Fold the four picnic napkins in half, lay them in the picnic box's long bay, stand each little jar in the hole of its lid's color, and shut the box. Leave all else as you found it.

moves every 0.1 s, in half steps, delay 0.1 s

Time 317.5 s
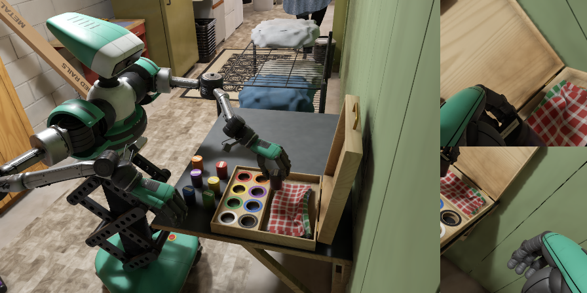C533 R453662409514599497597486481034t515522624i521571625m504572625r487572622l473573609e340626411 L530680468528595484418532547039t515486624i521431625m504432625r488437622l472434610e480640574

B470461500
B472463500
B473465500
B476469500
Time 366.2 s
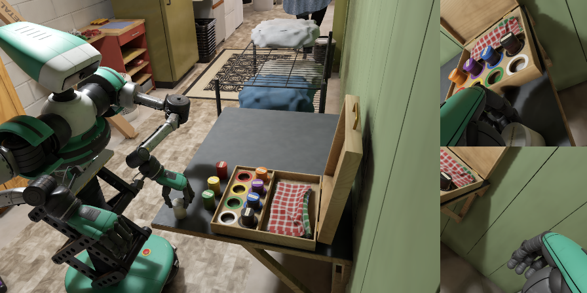C533 R424661388514599497597486481034t515522624i521571625m504572625r487572622l473573609e309626388 L450697461503600500400503502037t515487625i522436627m504434626r488443621l472441609e446649545

L500490500
L500480500t502486498m500505498
L500470500i499510497e504482499
L502458499e506476498
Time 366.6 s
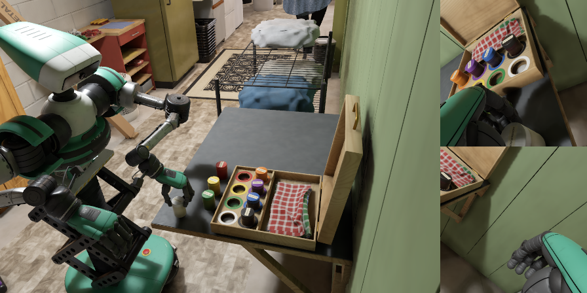C533 R424661388514599497597486481034t515522624i521571625m504572625r487572622l473573609e309626388 L450695461503600500400503502037t515487624i522436626m504434625r488443621l472441609e446649545

L504446499t501484498i499511496e507470496
L506442498t501483498e509454495
L511440495500498500500e508434493
L528450490500492500500e505436490
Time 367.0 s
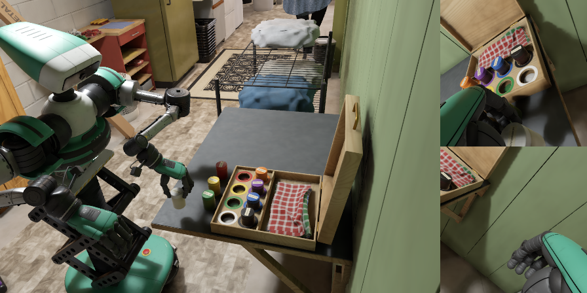C533 R424661388514599497597486481034t515522624i521571625m504572625r487572622l473573609e309627388 L451684461503600500400503502036t515487624i521436626m504435625r488443621l472441609e448642544

L547466484500486500500e499460484
L567484479500480500500e495484476
L580492475500478500500e491492469
L584498474500476500500e489496462
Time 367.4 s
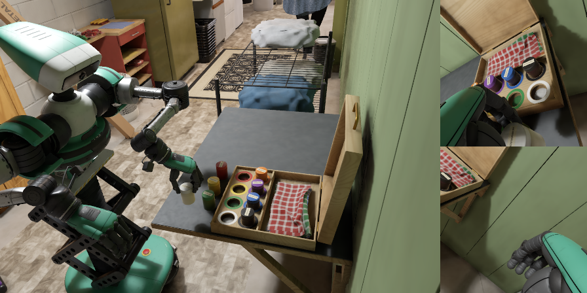C533 R424661388514599497597486481034t515522624i521571625m504572625r487572622l473573609e309626388 L462678457503600501400503491036t515487624i521436626m504435625r488443621l472441609e448633541

L586498473499474498500e485496454
L585498471499474498500e481496447
L584498474499476498500e477496442
L572504477499480496500e475500443
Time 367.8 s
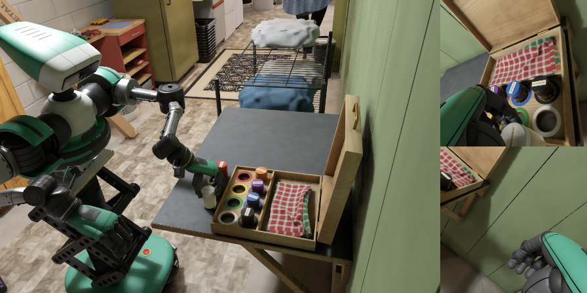C533 R424662388514599497597486481034t515522624i521571625m504572625r487572622l473573609e309626388 L480678451502600501404502473036t515487624i521436626m504434625r488443621l472441609e445632531

L559512481499484496500e473502451
L536522489499490498500
L519532494499496498500
L508536498
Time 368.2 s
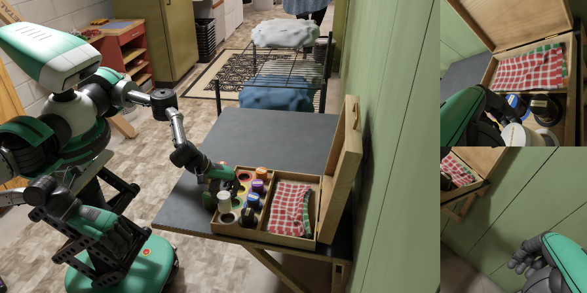C533 R424662388514599497597486481034t515522624i521571625m504572625r487572622l473573609e309627388 L490681448502600502407502463036t515487624i521436626m504434625r488443621l472441609e440632520

L504534499
L502526501
L502514499
L500506500
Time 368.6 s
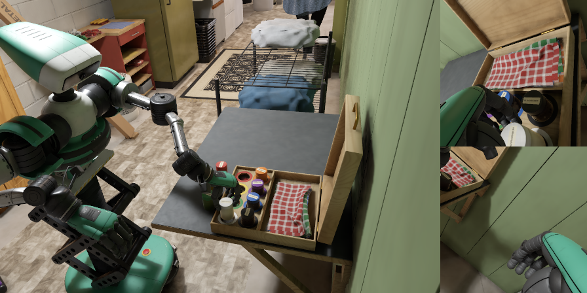C533 R424661388514599497597486481034t515522624i521571625m504572625r487572622l473573609e309627388 L491688447503600501407503463036t515487624i521436626m504434625r488443621l472441609e439636519

L498502501
hold
hold
L501500502
L501500504
